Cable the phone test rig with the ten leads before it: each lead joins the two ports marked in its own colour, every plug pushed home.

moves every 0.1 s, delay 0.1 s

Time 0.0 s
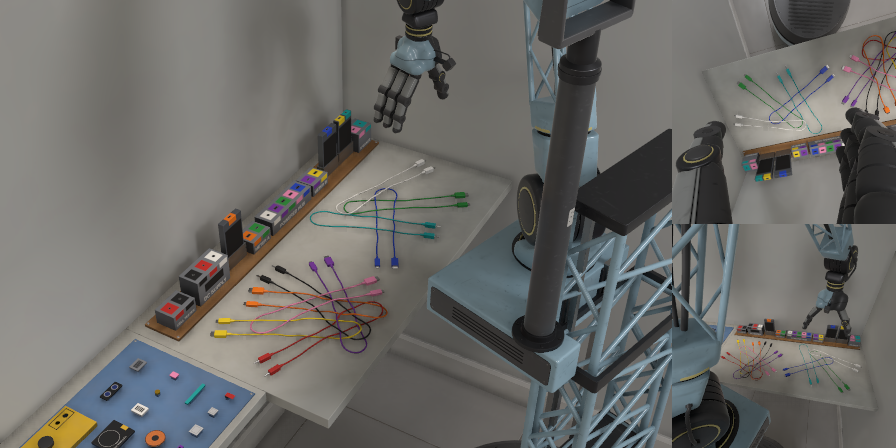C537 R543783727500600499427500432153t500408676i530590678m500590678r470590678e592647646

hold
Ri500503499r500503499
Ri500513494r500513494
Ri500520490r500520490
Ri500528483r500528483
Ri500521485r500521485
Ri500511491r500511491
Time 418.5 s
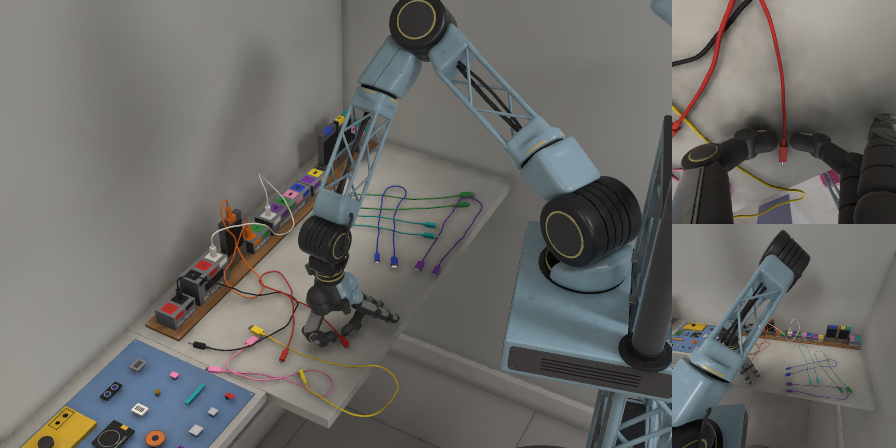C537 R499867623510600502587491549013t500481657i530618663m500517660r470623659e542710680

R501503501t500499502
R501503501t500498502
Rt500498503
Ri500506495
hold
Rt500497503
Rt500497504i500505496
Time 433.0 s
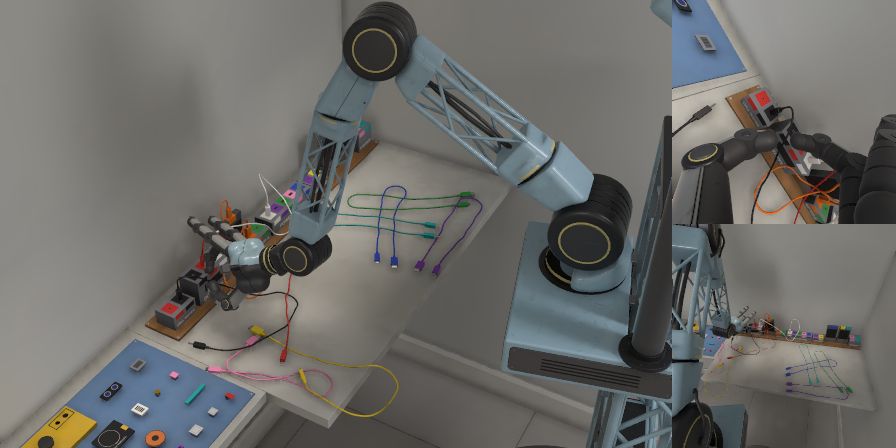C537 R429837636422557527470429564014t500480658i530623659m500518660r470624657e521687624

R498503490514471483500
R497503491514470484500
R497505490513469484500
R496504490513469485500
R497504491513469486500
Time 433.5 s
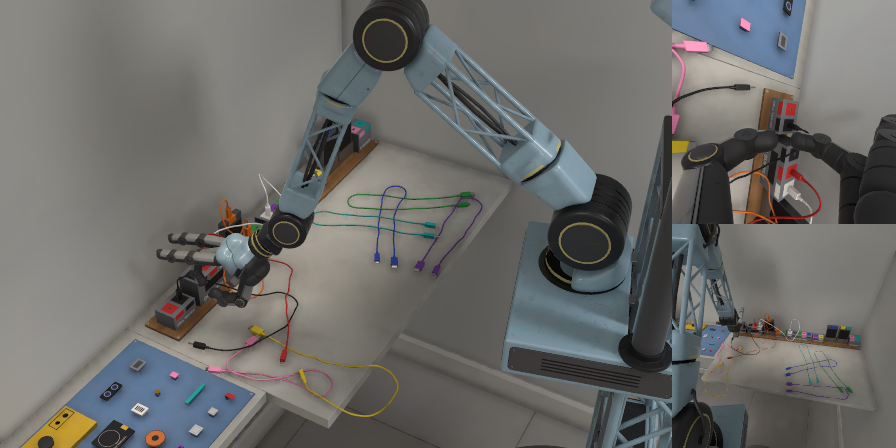C537 R428840630434575504426435515014t500480658i530623659m500518660r470624657e525683625

R497505490512468487500
R496506489511468487500
R496506490511467487500
R495507489510467488500
R495508490509467488500e500533547
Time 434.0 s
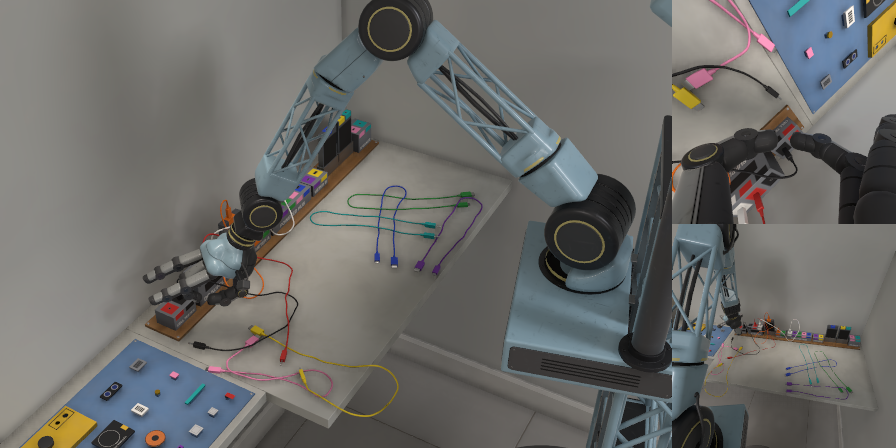C537 R427843624456590491422457455014t500480658i530623659m500518660r470624657e527690643

R495509490507466488500e495538540
R495511488506466488500e490541531
R495516486505468488500e484544521
R495521487505471489500
R497522490503481493500
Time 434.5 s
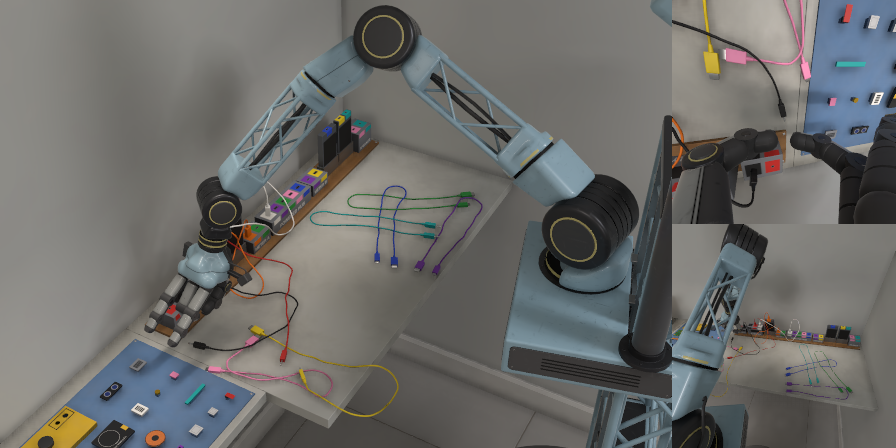C537 R425850618485598485457479412014t500480658i530623659m500518660r470624657e520710656

R499519494501492497500
R500511498500498500500
hold
hold
hold
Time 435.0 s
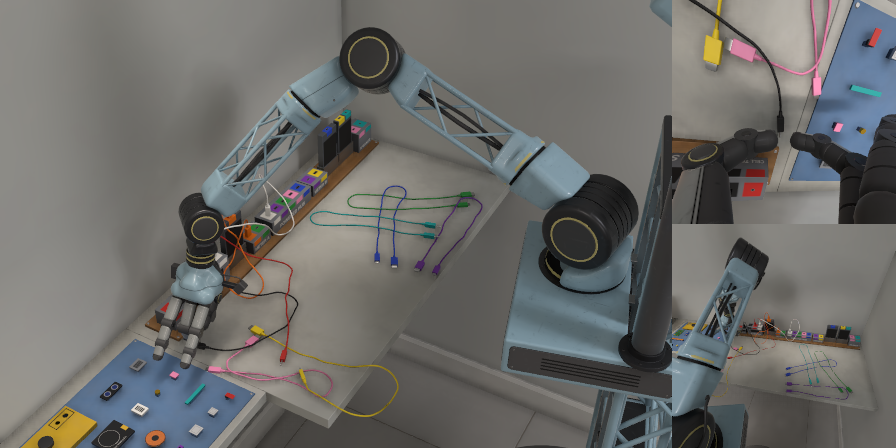C537 R425857616491598485467483407014t500480658i530623659m500518660r470624657e517715656

hold
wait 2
R503504498500502500500
R507508497500504500500
R509510496500505500500
R508510497500505500500
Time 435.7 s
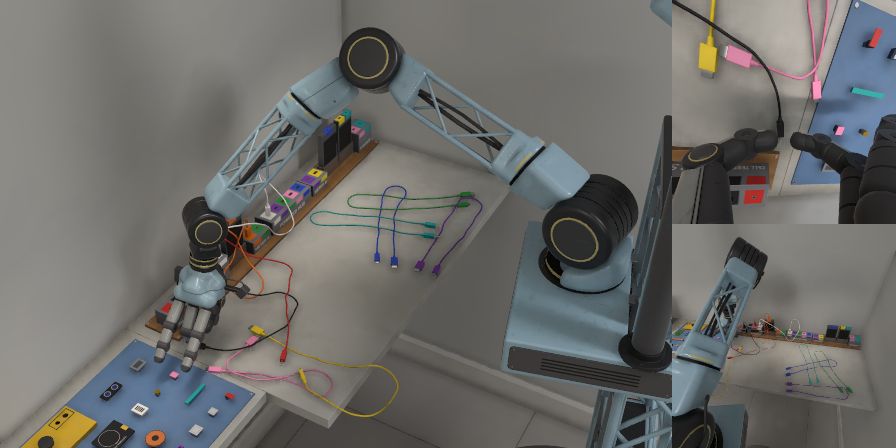C537 R427859615490598485463483409014t500480658i530623659m500518660r470624657e517715654

R507510497500505500500
R506510497500504500500
R504510498
R501509499500501500500
R500508500
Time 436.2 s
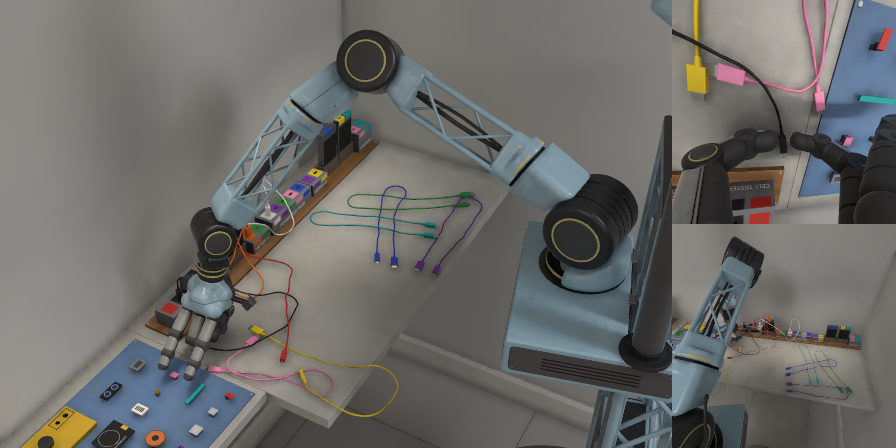C537 R429865614489598486458483411014t500480658i530623659m500518660r470624657e516715653

R500506500
R501505500
R500505500
R500504500
R500503500
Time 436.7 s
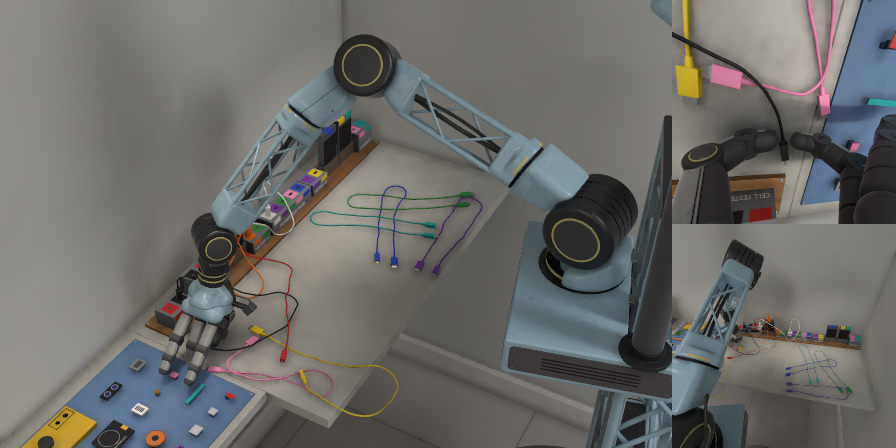C537 R429867614489598486458483411014t500481658i530623659m500518660r470624657e515717652

R500503500
Rt500499501
Rt500498501
hold
Rt500498502
Rt500497502
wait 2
R500500500t500497503
R500498500t500500502i500502498m500498500
Rt500504501m500495500
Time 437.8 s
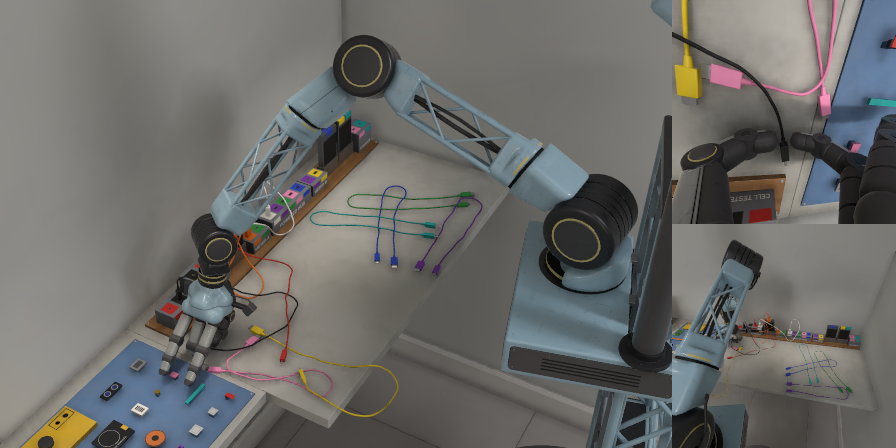C537 R429867614489598486458483411015t500480658i530623659m500518660r470624657e515717652

Rt500505500m500495500
Rt500505500m500495500
Rt500504500m500495500
Rt500504500m500495500
Rt500504500m500495500
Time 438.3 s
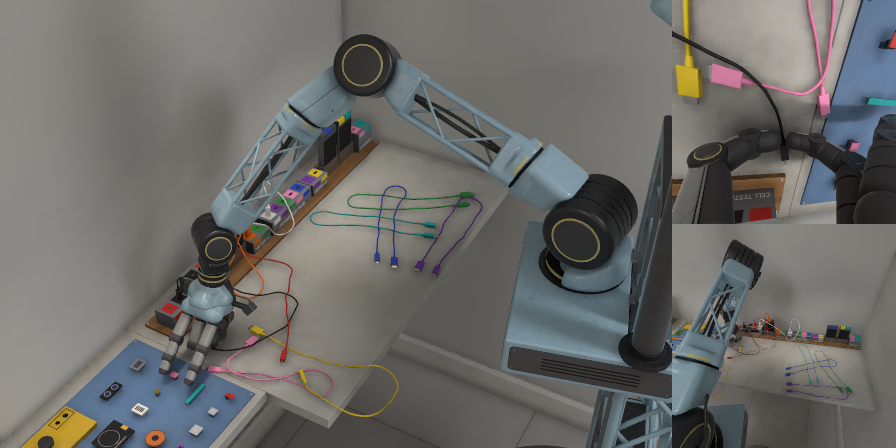C537 R429867614489598486458483411003t500485658i530622660m500511660r470624657e515717652

Rt500505500
Rt500500499m500499499
Rt500506495i500501499m500489493r500497503
Rt500512492i500497502m500480487r500494505
Rt500516489i500493505m500474481r500493506
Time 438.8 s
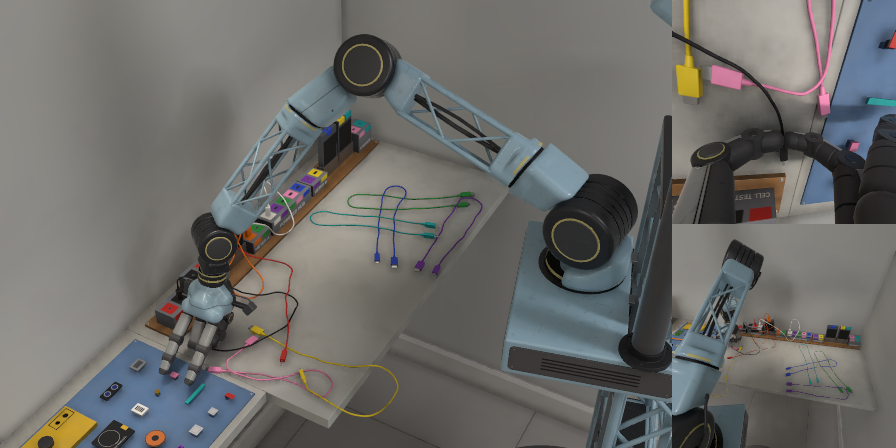C537 R429867614489598486458483411000t500488658i530621660m500508660r470623658e515717652

Rt500516489i500492506m500474481r500492506
R500498500t500516489i500495503r500492506
R500495500i500499501r500492506
R500492500t500514491m500477484r500492505
R501490500t500512492i500504497m500481487r500492505
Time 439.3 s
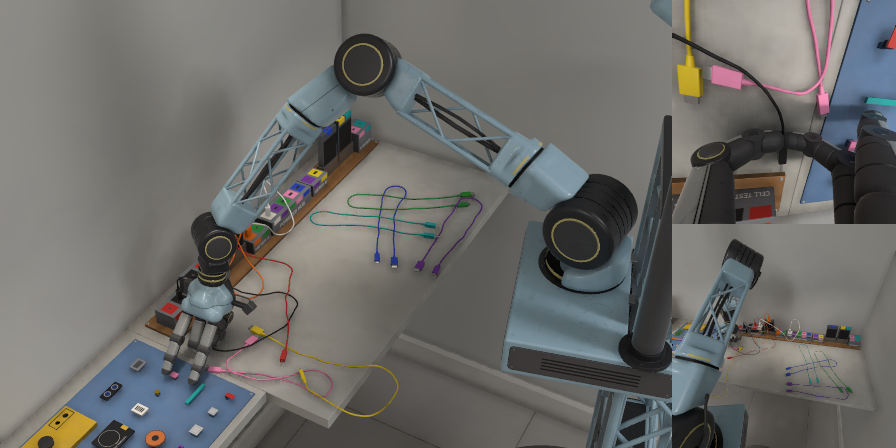C537 R429866614489598486458483411000t500488658i530607671m500508660r470611667e515716652

R501486500t500510494i500504497m500484490r500493504
R500483500t500507496i500505496m500487493r500498502
R500480500t500505497i500508494m500491495r500503499
R500480500t500503498i500509493m500494497r500507496e508491504
R500480500t500504498i500510493r500507495
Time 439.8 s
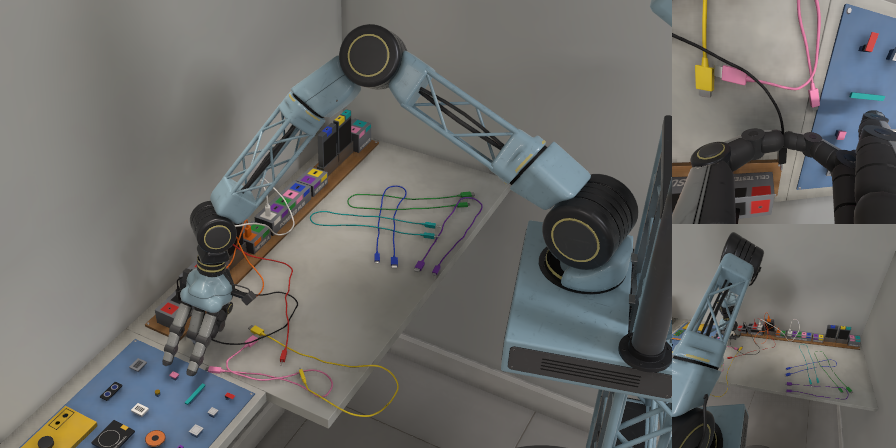C537 R429857614489598486458483411000t500488658i530610669m500507661r470607670e519710653

R501484500i500509493r500507495
R500490499r500506496
R500496500t500504497m500493496
Rt500505497m500492495r500501499
Rr500503498
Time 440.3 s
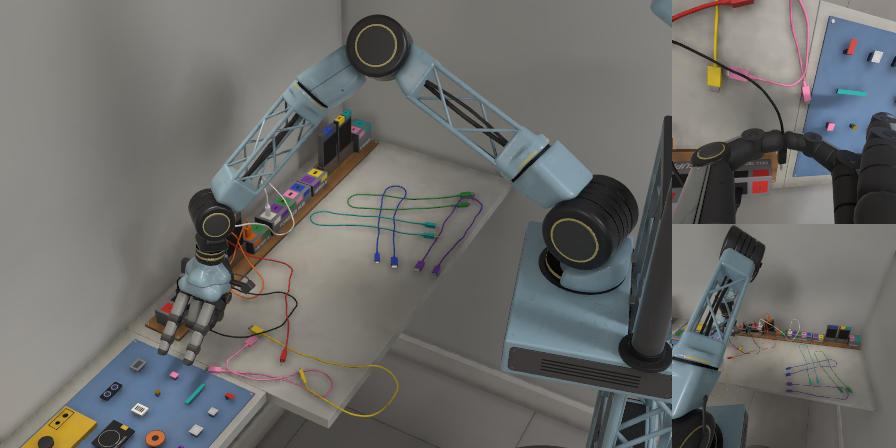C537 R429852614489598486458483411000t500488659i530616665m500507661r470617664e520707653

Rt500506496m500491494r500502498
Rm500490494r500499500
hold
R500500500t500507496i500503498m500488493r500496503
Rt500505497m500491495
Rt500504498m500494497r500499501
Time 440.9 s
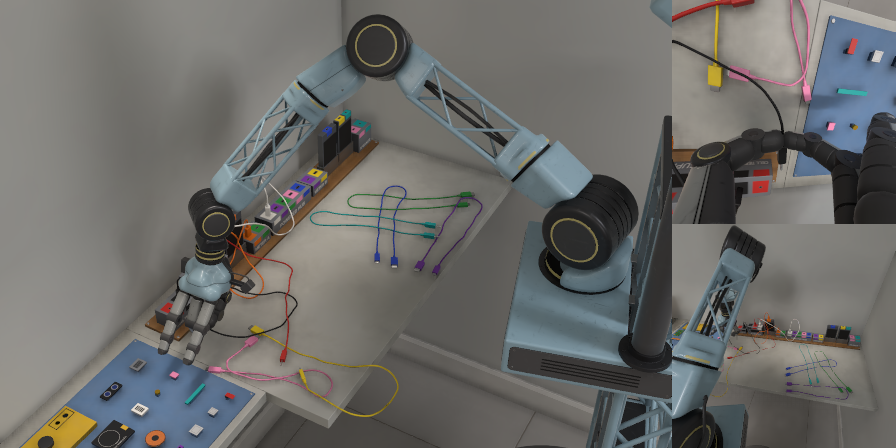C537 R429852614489598486458483411000t500488659i530617664m500507661r470615665e520708653

R500498501i500502498r500502499
R500489502501497499500
R499479505504493498500t500504497i500500499m500493496r500502498
R498472508510484496500t500505497i500498502m500492495r500501499
R498472510515476493500
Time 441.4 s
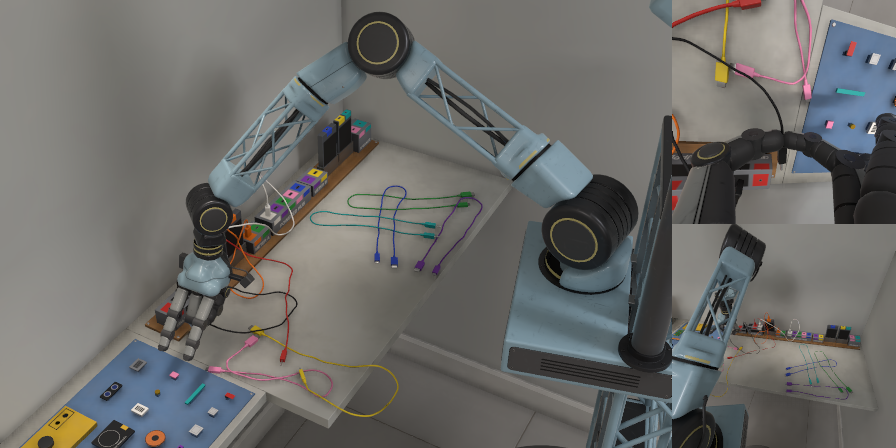C537 R429846616492599489464487408000t500488659i530618662m500507661r470616664e521704651

R497475512518471491500t500506496i500497502m500491494r500499501
R497479512519470490500i500501499m500490494r500498502
R497483511519470490500t500507496i500501499r500497502
R497485511520471489500i500498502r500499500
R498486511520471489500t500504497i500497502m500493496r500501499e487500472
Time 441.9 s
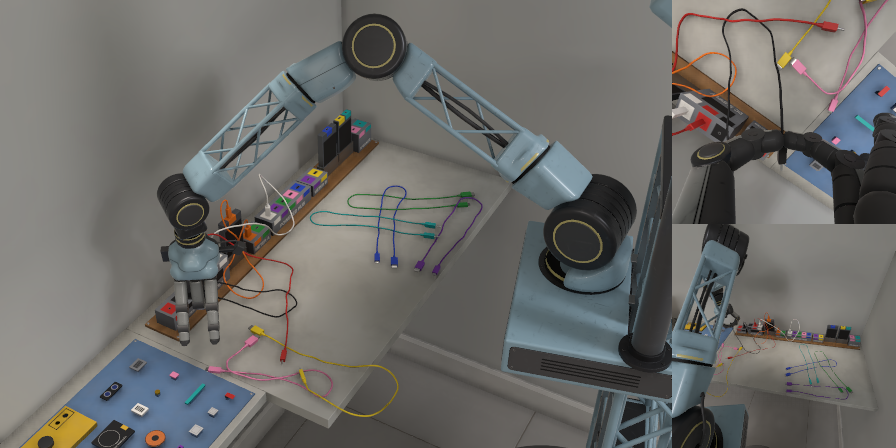C537 R428835622504599516510515402000t500488659i530618663m500507661r470615665e517701641

R498487511520471489500i500499500m500494496r500502499
R498489512521472488500i500504497r500502499
R498490511522472488500
R498491511523473488500m500493496r500503498
R499491512523474488500
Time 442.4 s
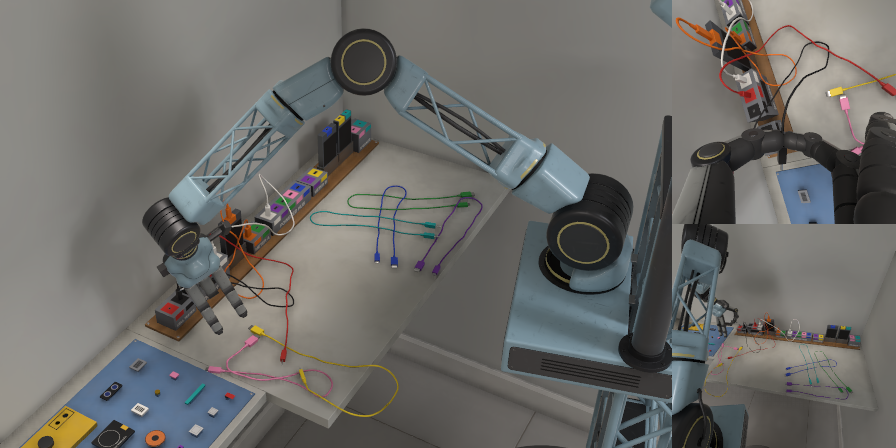C537 R427828629504583555565540435000t500488658i530617664m500508661r470617664e511700623

R499493513524474487500t500505497i500502499m500491495e491503473
R498494513525475487500e491504475
R498496514525476487500t500506496m500490494r500501499e491505474
R498496514526477488500t500507496i500497502m500489493r500501499e491507474
R498498515527477489500i500496503m500488493r500501499
